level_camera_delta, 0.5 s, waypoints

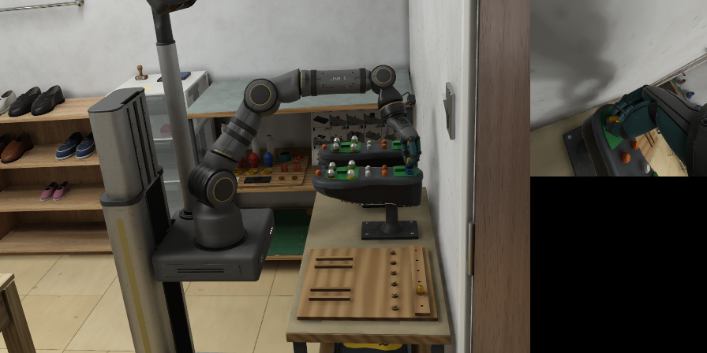R 302 597 1471, 0 100 0, 30 0 -95, 12, tips 12 26 104, 20 50 105, 5 50 105. Base. Camera 790, -4 38 92, 99 11 0

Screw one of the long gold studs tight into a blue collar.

R499500501500423500507t500497500i500503500m500504500 B500500500
